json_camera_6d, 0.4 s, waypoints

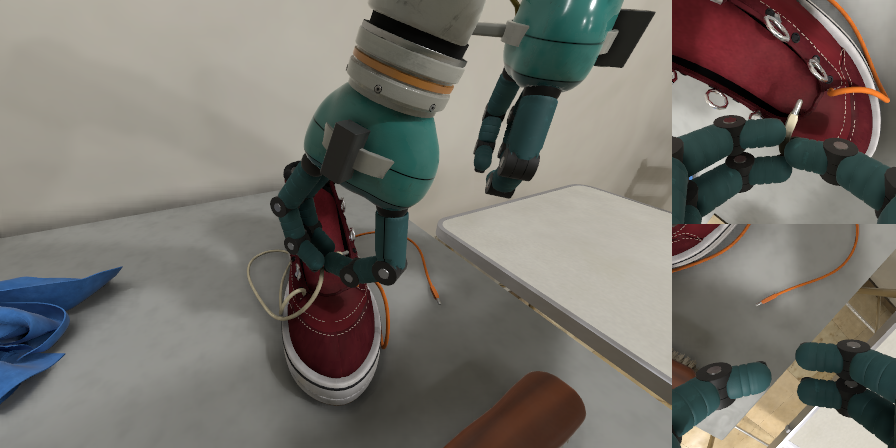R 147 -41 279, -3 76 65, 35 -60 72, 14, tips 0 -16 130, 12 15 131, -12 15 130. L -12 34 260, -30 74 60, 77 56 -31, 0, tips 0 9 130, 12 -7 132, -12 -2 130. Base. Head -12 30. Camera 1061, 0 -86 -50
{"right": {"position": [0.147, -0.041, 0.279], "rotation": [-0.937, -0.249, 0.246, 0.349, -0.596, 0.723], "gripper": 0.014, "thumb": [0.000, -0.016, 0.130], "index": [0.012, 0.015, 0.131], "middle": [-0.012, 0.015, 0.130]}, "left": {"position": [-0.012, 0.034, 0.260], "rotation": [0.562, -0.365, 0.742, 0.769, 0.560, -0.308], "gripper": 0.000, "thumb": [0.000, 0.009, 0.130], "index": [0.012, -0.007, 0.132], "middle": [-0.012, -0.002, 0.130]}, "base": [0.000, 0.000, 0.000], "head": [-0.209, 0.526]}

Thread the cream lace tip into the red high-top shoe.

{"right": {"position": [0.147, -0.041, 0.279], "rotation": [-0.937, -0.249, 0.246, 0.349, -0.596, 0.723], "gripper": 0.014, "thumb": [0.000, -0.017, 0.130], "index": [0.012, 0.014, 0.130], "middle": [-0.012, 0.015, 0.130]}, "left": {"position": [-0.009, 0.034, 0.261], "rotation": [0.555, -0.372, 0.744, 0.775, 0.557, -0.300], "gripper": 0.000, "thumb": [0.000, 0.005, 0.127], "index": [0.012, -0.002, 0.129], "middle": [-0.012, -0.001, 0.129]}, "base": [0.000, 0.000, 0.000], "head": [-0.209, 0.526]}
